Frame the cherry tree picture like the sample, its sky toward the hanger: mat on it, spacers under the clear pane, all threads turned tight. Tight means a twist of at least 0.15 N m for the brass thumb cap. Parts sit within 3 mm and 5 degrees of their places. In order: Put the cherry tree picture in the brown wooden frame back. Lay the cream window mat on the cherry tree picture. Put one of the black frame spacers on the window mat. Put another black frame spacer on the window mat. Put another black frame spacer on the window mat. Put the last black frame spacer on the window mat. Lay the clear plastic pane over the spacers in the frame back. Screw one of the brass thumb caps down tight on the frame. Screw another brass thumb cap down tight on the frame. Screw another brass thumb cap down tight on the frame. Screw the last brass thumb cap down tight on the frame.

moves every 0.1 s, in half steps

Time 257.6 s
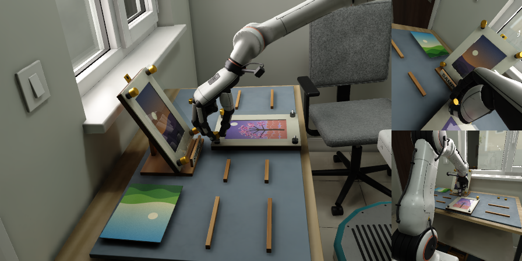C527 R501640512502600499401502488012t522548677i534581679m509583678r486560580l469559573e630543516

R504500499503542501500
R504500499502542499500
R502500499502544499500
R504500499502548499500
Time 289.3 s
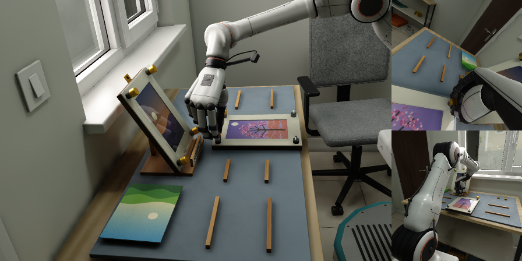C527 R502640513503600502444503417012t519549676i534584678m509579677r486558584l470558576e612556524

R503498497499578504500t505513497r499501496l500501497
R503498497501574504500
R503498497501566504500
R502498495499560504500t506513496r500502498l500501499
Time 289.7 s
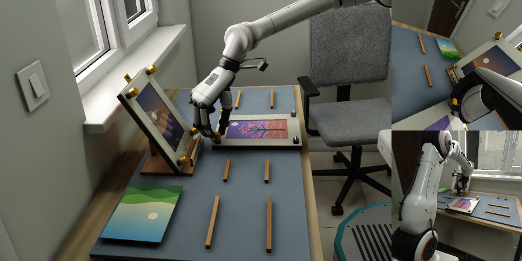C527 R502640513503600500410503457013t518548677i535585678m509579677r486559581l469559573e625546520

R501500497501556502500
R501500497503550501500
R501500497503548501500t509514496r500502499
R501500497503546503500
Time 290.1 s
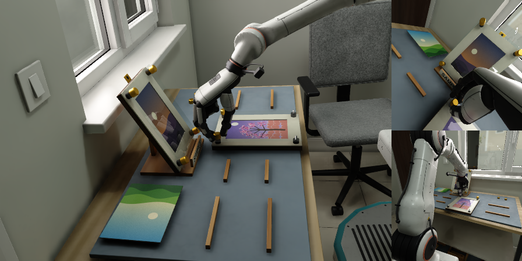C527 R502640512503600499400503492015t518547676i537585678m508581678r486561579l469560573e631543516

R500500500503546501500
R501500502503546501500
R501500504503548501500
R501500504502552499500
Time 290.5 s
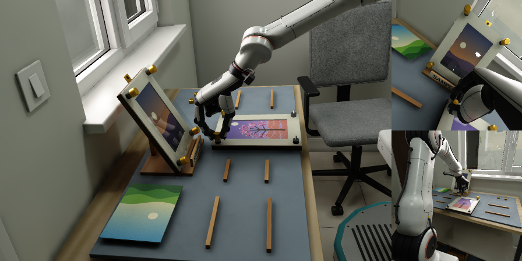C527 R502640512502600499403502526012t526548677i533580677m509583678r486561579l469560573e632542513

R501500502502556499500t498513497i499498500
R503500501502562499500
R502500499502570499500
R502502499502580499500t497512496m500491496
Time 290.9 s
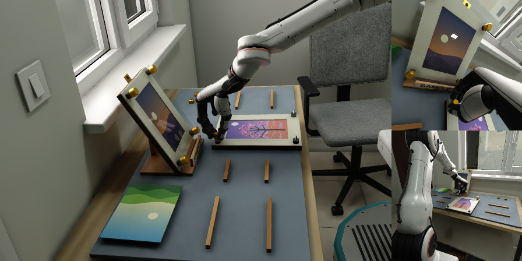C527 R502640512501600498427502568012t526549677i533581677m509584679r486561579l469560573e628544508

R503502501501586497500
R503502501499588498500t496512496
R502502499499588498500
R504502499501584497500
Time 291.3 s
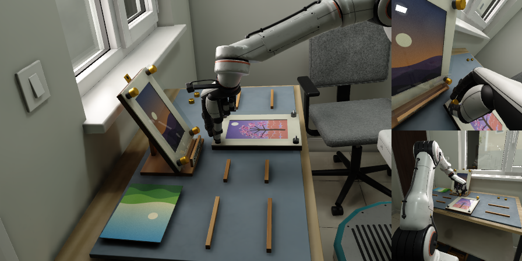C527 R501640512499600498484502599013t524548677i533580677m510584679r486561579l469560573e614554503

R504502499501578496500
R504502499499570496500
R504502499497564499500t496512496i500499499
R503502497497540499500
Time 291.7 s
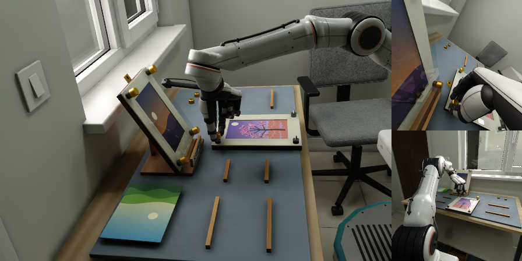C527 R501640513499600499533501594013t523548677i533580677m510585679r486561579l469560573e599570500

R503502497497514499500
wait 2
Rt498507498i500499500m499494498
Rt500501500i500499500m500499500
Rt500499500i500501500m500501500
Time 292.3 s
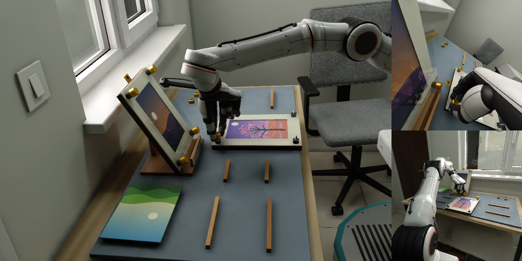C527 R501640512499600499535501594014t523548677i534581677m509585679r486561579l469560573e597573500

Rt500498500i500502500m500502500
Rt499498500i500503500m500502500
Rt500497500i500503500m500503500
Rt499496500i500506500m500505500r500499502l500499502
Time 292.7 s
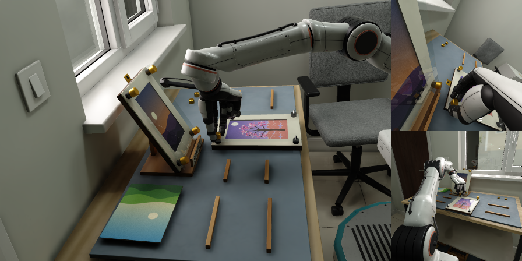C527 R501640512499600499535502594019t523545677i534584677m510587678r486561579l469560573e597573500

Rt499497500i500507501m499505500r500497509l501497507
Rr500498506l501498505
Rt499500500m499503501r500496506l501498507
R503498501500488500500r500497505l500500504
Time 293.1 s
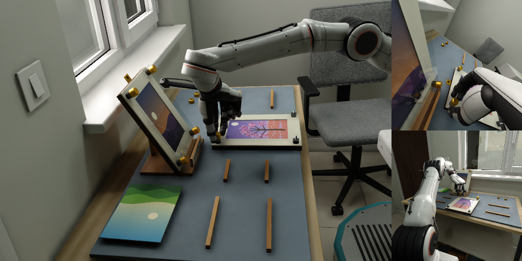C527 R501640512499600498535502594026t522543677i534589678m509591678r486558586l469557579e597573500

R503498501500462500500l500500502
R503496501500440500500r500500503l501500502
R502496499498428501500i500502501r500501502
R502496499499422503500m501499500r500501502
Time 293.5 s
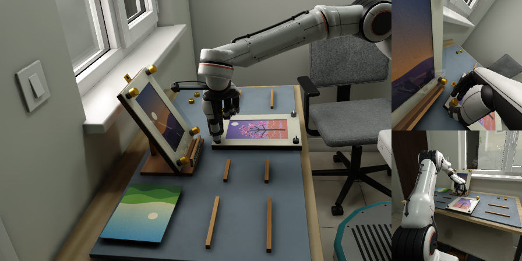C527 R501640512502600498496502600027t522543677i534591678m508592678r486556591l470557583e608560501

R503496501499418503500r500501502l500499502
R503498501499414503500m500498500
R503496501499414504500i500499500
R504496501499414504500i500499499
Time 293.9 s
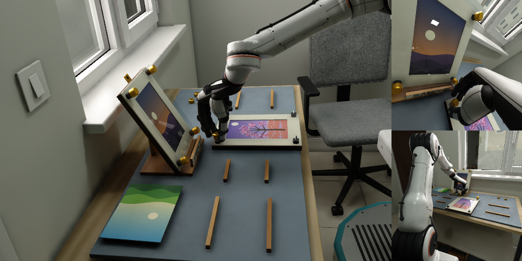C527 R502640512503600499438502578026t522543677i534591679m509589678r486557593l469556584e623547506

R503496503499416503500m500501500
R501496502497428503500
R501496504497440503500
R503496503499446503500
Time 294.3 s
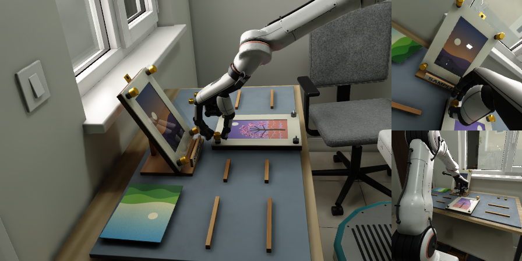C527 R502640512503600500406503533026t522543677i533590678m509590678r486557593l469556585e631543511

R501496504499452503500
R501496504497454503500
R501496504497456503500t499500499
R501496504499456503500
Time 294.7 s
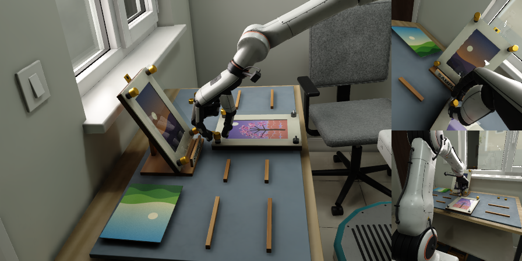C527 R502640512502600501400502499026t522543677i533590678m509590678r486557593l469556585e632542515

R501496502498456501500t499500500
R501496502498454501500
R501496502498450501500
R501494502498446501500
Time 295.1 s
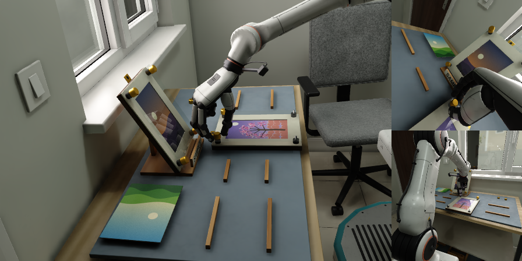C527 R502640512502600502407503464026t521543677i533590678m509590678r486557593l469556585e628544518

R500496500498440501500
R501496502498434501500
R501498502497428499500
R501498502497422499500
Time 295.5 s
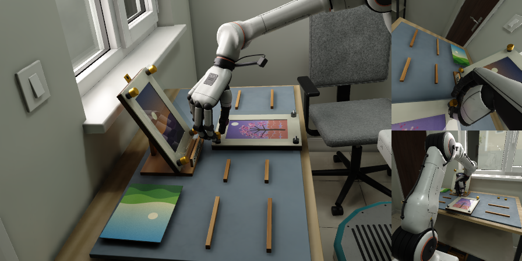C527 R502640512501600503435502424026t521543677i533590678m509590678r486557593l469556585e618551522

R499498503497416499500
R501500502497420499500
R500502500499426496500
R502502499499442496500t500505500i500496500m500495500
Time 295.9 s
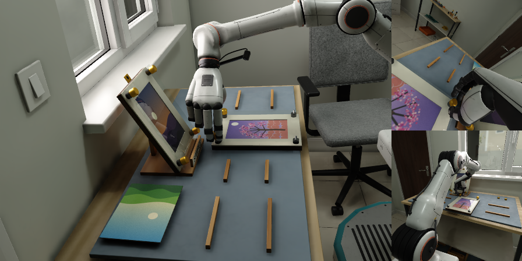C527 R501640512499600502489502401026t521543677i534590678m509590678r486557593l469556585e602566526

R502502499499470496500
Rt500505500i500496500m500495500
Rt500501500i500501500m500495500
Rm500495500
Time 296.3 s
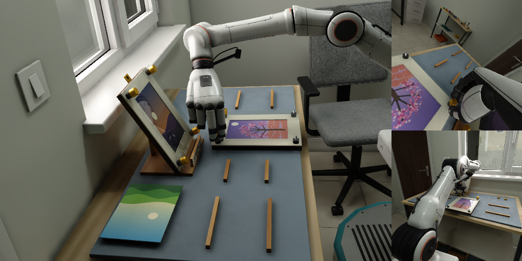C527 R501640512500600502502502400019t521546677i534588678m509584678r486557593l469556585e598572526

Rm500495500
Rm500495500
Rt501504499i500499500m500499499
Rt501510497i500497499m500498498r500500498l501500498
Rt502515496i499495498m500496497r500500496l501501496
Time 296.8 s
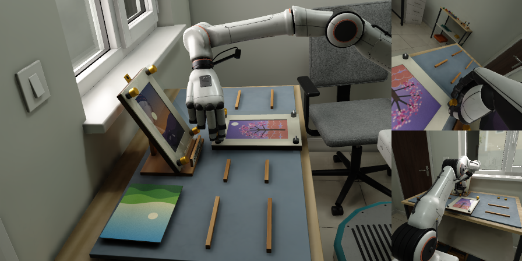C527 R501640512500600502502502400017t521546677i534588678m509581678r486557593l470556584e597572526

R502500499500514500500i499495498
R502500499500542500500r500500496l501501496
R504500499498564501500i500497500m500495498r500500496l501501497
R504500499499576503500r499500496l501501497
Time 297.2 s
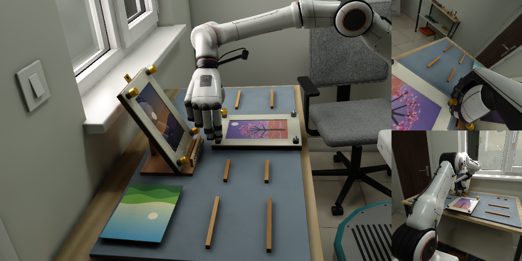C527 R501640513501600502475502403013t520548676i533586677m509580677r486557588l470557579e605563526

R503500497499582503500r499501496l500501497
R503500497499584503500i499497499r500501496l500500497
R505500496499578503500r500501496l500501497
R504500494499572503500
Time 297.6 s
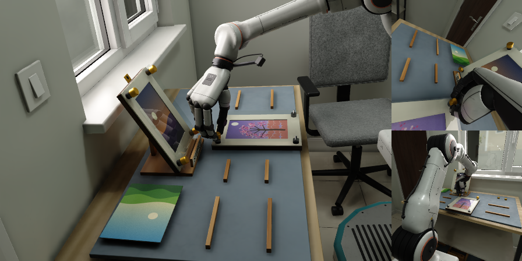C527 R502640513503600501425503434013t519548676i533585677m509580677r486558583l470558575e620549522

R502500495501564504500t505512497r499501497l500501497
R502500495501558504500
R502500493501554502500t506512497r500502498l500501498
R502500493501548502500
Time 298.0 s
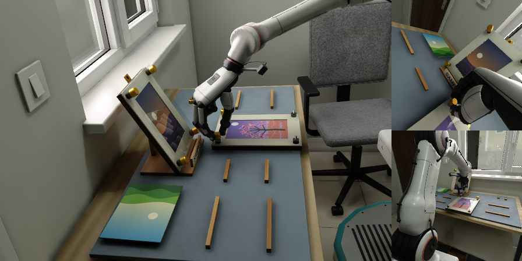C527 R502640513503600500404503474013t518548676i533585677m509580677r486559580l469559572e629544517

R502500493501546502500
R502500493501544502500t507512497r499502500
R500500494501544502500
R500500494500544500500
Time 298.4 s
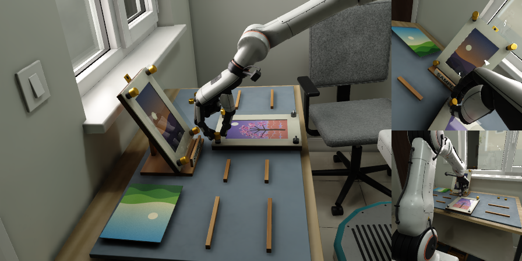C527 R502640513502600499400502507013t518548676i533585677m509580677r486561580l469560572e632542514

R499500492500546500500
R499500492503552501500
R498500494503556501500
R499500496503564501500
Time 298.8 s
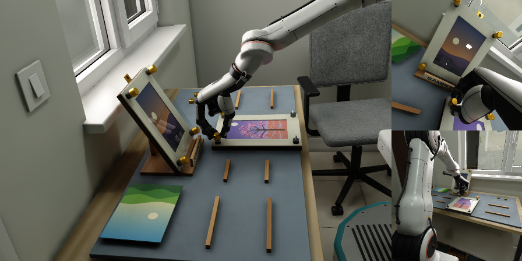C527 R502640512502600498410503544013t519548676i533585677m509580677r485561580l469560572e631543511

R496500495502572499500t508512497
R496500495502582499500
R497500497503586501500t503512497
R495500498502590499500
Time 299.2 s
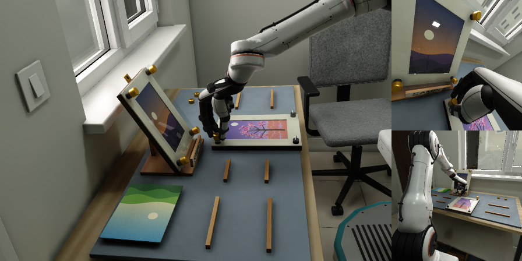C527 R502640512501600498450502587013t520548676i533585677m509580677r485561580l469560572e622548505

R495500498502586499500
R496500499502582499500
R496500499501576497500
R496500501499568498500
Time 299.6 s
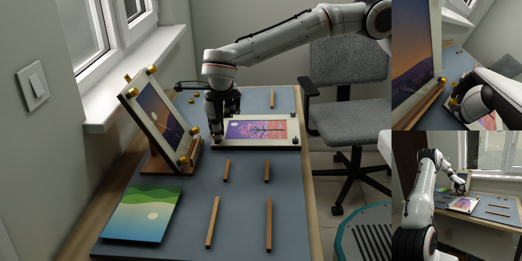C527 R502640512499600499509501600013t518549676i533585677m509580677r485561580l469560572e605563500

R499500503499558498500
R499500503499534498500t505511497
hold
hold
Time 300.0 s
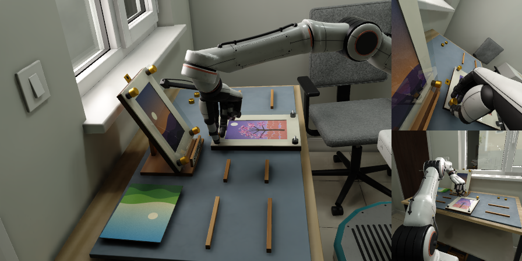C527 R502640511500600499535501594013t519549676i533586677m509581677r485561580l469560572e597573499

Rt505510497
Rt502505499i500499500m500498499
Rt499500500i500501500m500501500
Rt500499500
Rt500498500i500502500m500502500
Rt501498500i500503500m500503500
Rt501497499i500505500m500505500
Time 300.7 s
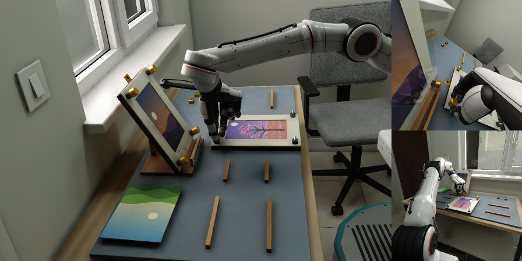C527 R502640512500600499535501594017t518546677i533586677m509582677r485561580l469560572e596574499

Rt501497500i500506501
Rt500498500i500506501m500504501
hold
Ri501504501r501500500l499500500
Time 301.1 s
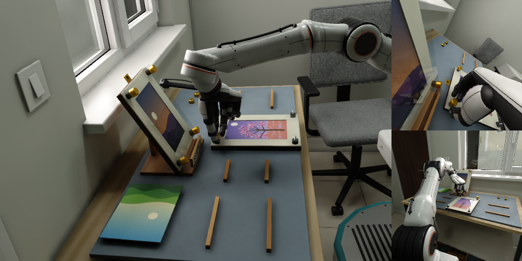C527 R501640512500600499535501594024t519543676i533591677m509586677r485561580l469560572e596574499

R503498501500480500500
R503496501500452500500
R503496501499436503500
R503496501499428503500m500499500r499500500l501500500
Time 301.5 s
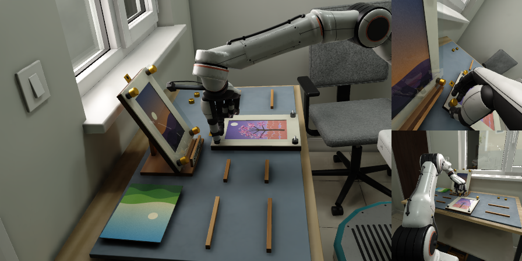C527 R501640512501600499507501600026t519543676i534593678m509587678r486561580l468560572e605563500

R502496499499422503500
R502496499499418503500i500499500
R503496501499414503500
R503496503499414503500t501500500i500498500m500503500r500499502l501499502
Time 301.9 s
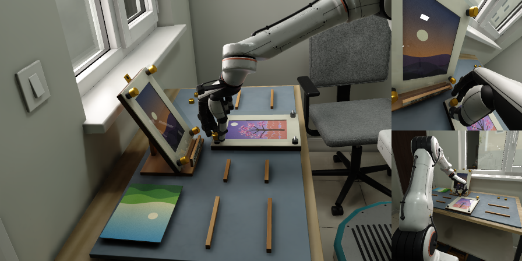C527 R501640512503600499448502585025t519543676i534593678m509586678r486561580l468560572e621549505

R504496501499418503500i500497500
R503496501499420504500i500496500m500504500r500499502
R503496503499428504500r500499502l501499502
R503496503497440503500t500499500
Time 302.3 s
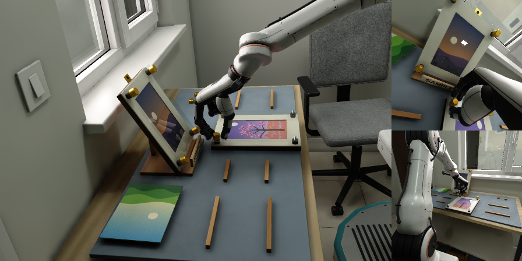C527 R502640512503600500409503542025t520544676i534589678m509590678r486560582l469558574e631543510

R501496504497448503500
R501496504499452503500m500499500
R501496504499454503500
R501496504498456501500
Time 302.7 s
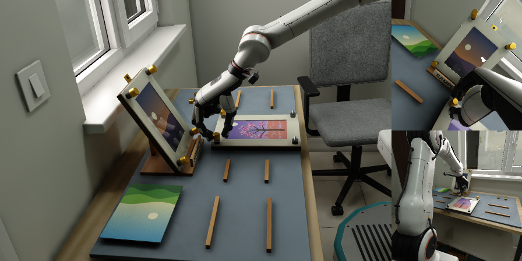C527 R502640512502600501400502505025t520543676i534589678m509589677r486559583l469558575e632542514

R501496504498456501500
R503496501498454501500i499498499
R503496501498452501500i499497499
R501498502496450501500r500500502l500500502
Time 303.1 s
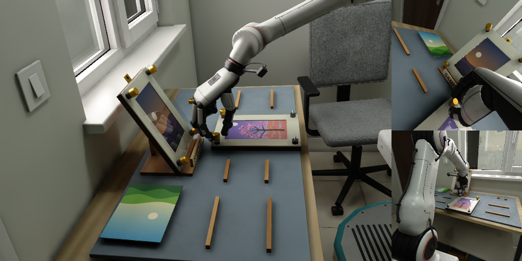C527 R502640512502600502404503471025t520543676i533588677m509589677r486559583l469558575e629544517

R499496503496446501500t501500500i500501500m500501500r500500504l501498504
R501498502498438501500r500501505l501497504
R501496502498432501500i501502501r500501504l501498504
R501498502497426499500t501500500r500500503l501499503
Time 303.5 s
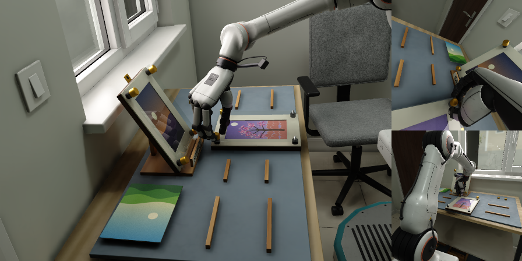C527 R502640512501600502427502432026t520543676i533589677m509590677r486560588l470555580e621549521

R500498500497418499500r500500503
R501500502499416498500r500499502l501500502
R501500502499420498500r500499502l500500502
R501502502499426496500
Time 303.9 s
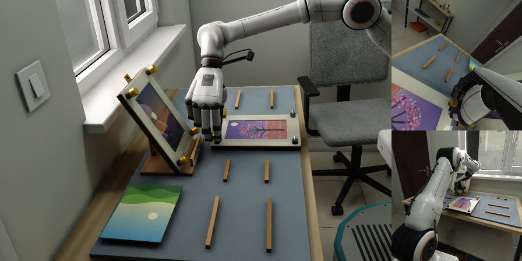C527 R501640512499600503478502402026t521543676i534590678m509590677r486559591l470555583e605562525

R502502499499444496500t500504500i500495500m500496500r500498502l500501502
R502502499499474496500r500498502
Rt500504500i500499499m500496500
Rt500504500i499500499m500496500
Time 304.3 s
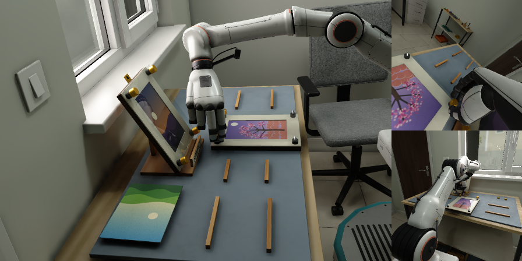C527 R501640512500600502503502400021t521545676i534589679m509586678r486557594l470556585e597572526

Rt500499500m500496500
R503500501500498500500m500496500
Rt501503499i500498499m500499499
R503500501500500500500t501508498i500496499m500498498r500501497l501500497
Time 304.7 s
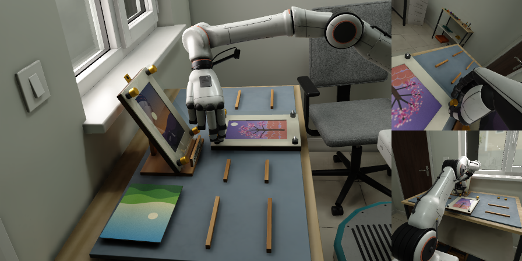C527 R501640512500600502504502400020t521545676i533589678m509584678r486557594l470556585e597573526

Rt501513497i499494499m500496498r500500496
Ri499493498r500500496l501501496
R503500501500516500500r500500496l501501496
R503500501500544500500r500500496
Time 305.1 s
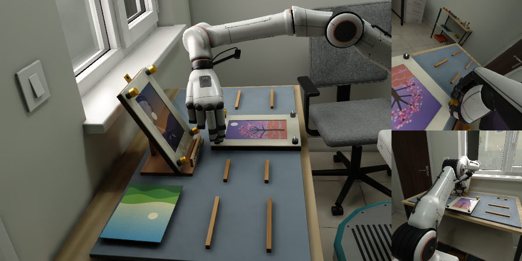C527 R501640512500600502499502400017t521548676i533589678m509584677r486557589l470556580e598571526

R503500501500564500500r500500496l501501497
R504500501499576503500m500495498r500501496l500501497
R504500499499584503500
R504500499499582503500t503510498i500498500m499494498r499501496l500501497
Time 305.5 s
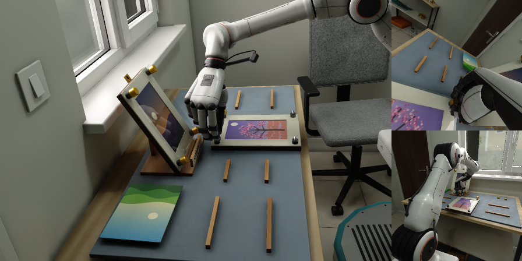C527 R501640512502600501447502415015t520549676i533585677m509584677r486558584l470558576e613555524

R504500499501576502500
R504500499501572504500r499501497l500501497
R504500499501564504500
R503500497501560504500t503510497i499496499r500502498l500501498
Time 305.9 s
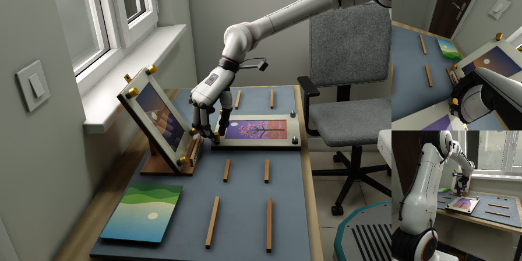C527 R502640512503600500411502455014t520549676i534587678m508583677r486558581l469559573e626546519

R502500499501554502500
R502500499503550501500
R502500499503546501500m500495498r499502499
R503500501503544501500
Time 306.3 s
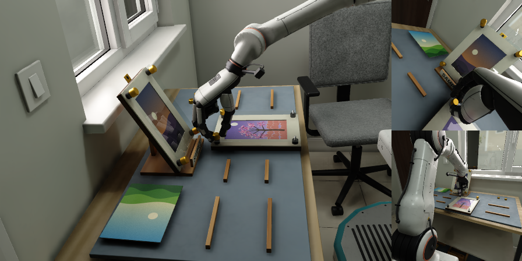C527 R502640511503600499400502490016t519549676i536587678m508584678r486560580l469560572e631543516

R501500504503546501500
R502502506503546501500
R501502504502548499500
R503502503502554499500t502508498m501493498
